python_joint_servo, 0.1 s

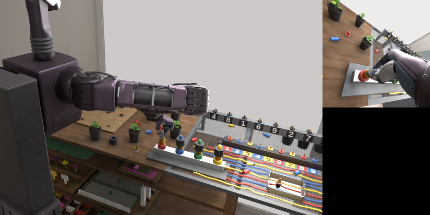R joints 88 60 -120 131 28 -73 106, 426 -212 114, 0 0 -100, 96 -28 0, 3, tips 13 28 104, 13 50 105, 5 38 55, -9 35 48, -18 35 44. Torso joints 762. Base. Camera -481 -747 773, 76 46 -45, 54 -84 5
arm.servo_j([1.541, 1.048, -2.101, 2.285, 0.493, -1.277, 1.843])
arm.gripper.move(0.003)
arm.move_thumb(0.013, 0.028, 0.104)
arm.move_index(0.013, 0.050, 0.105)
arm.move_middle(0.005, 0.038, 0.055)
arm.move_ring(-0.009, 0.035, 0.048)
arm.move_little(-0.018, 0.035, 0.044)
torso.move(0.762)
base.move(0.000, 0.000, 0.000)

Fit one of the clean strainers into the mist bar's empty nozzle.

arm.servo_j([1.525, 1.046, -2.103, 2.276, 0.476, -1.271, 1.850])
arm.gripper.move(0.000)
arm.move_thumb(0.013, 0.034, 0.102)
arm.move_index(0.014, 0.043, 0.103)
arm.move_ring(-0.009, 0.036, 0.048)
arm.move_little(-0.018, 0.034, 0.044)
